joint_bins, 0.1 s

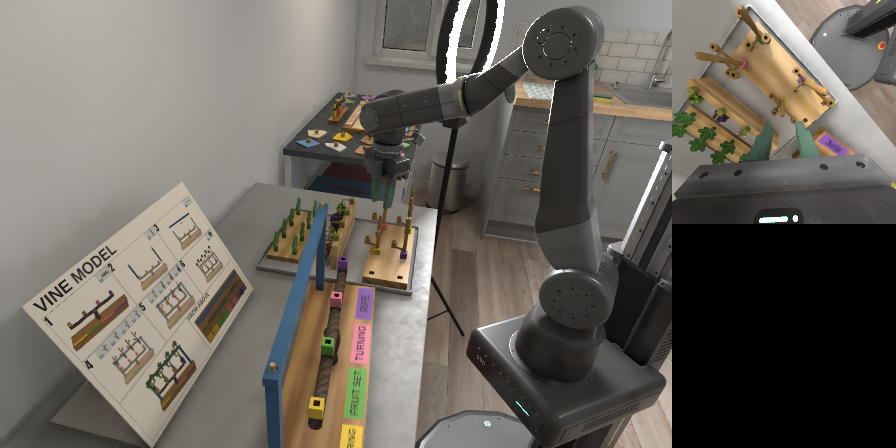R joints 56 26 86 0 68 110, 261 -419 192, 0 0 -100, -25 97 0, 33. Torso joints 408. Base. Camera 742 434 692, -34 -79 -51, -93 37 4

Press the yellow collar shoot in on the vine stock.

128 130 129 128 125 129 75 128 128 128 128
